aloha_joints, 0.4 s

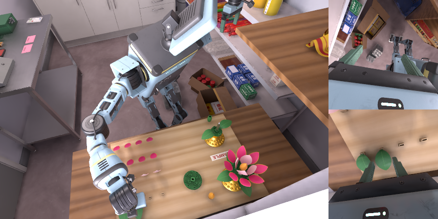R joints 127 64 -102 59 -85 89 -159, 543 -593 59, 0 0 -100, 43 90 0, 51. L joints 64 130 10 124 148 -106 33, 213 362 341, 0 0 -100, 0 -100 0, 110. Torso joints 395. Base. Camera 737 -523 890, -49 34 -81, 65 76 -7
[1.113, 2.261, 0.175, 2.163, 2.579, -1.857, 0.576, 1.00, 2.224, 1.109, -1.784, 1.033, -1.476, 1.554, -2.777, 0.47, 0.395, 0.000, 0.000, 0.000]

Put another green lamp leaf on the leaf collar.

[1.113, 2.261, 0.175, 2.163, 2.579, -1.858, 0.576, 1.00, 2.202, 1.111, -1.804, 1.038, -1.464, 1.513, -2.775, 0.47, 0.395, 0.000, 0.000, 0.000]
